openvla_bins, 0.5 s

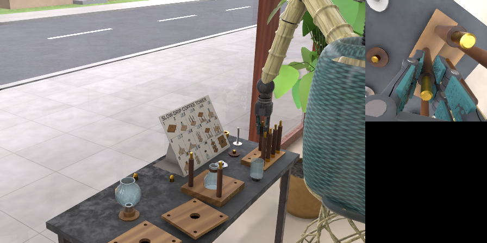R 400 43 2064, 0 93 36, 93 13 -34, 18. Base. Camera 919, 1 -93 -36

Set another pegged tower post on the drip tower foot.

121 98 101 128 122 126 0 128 128 128
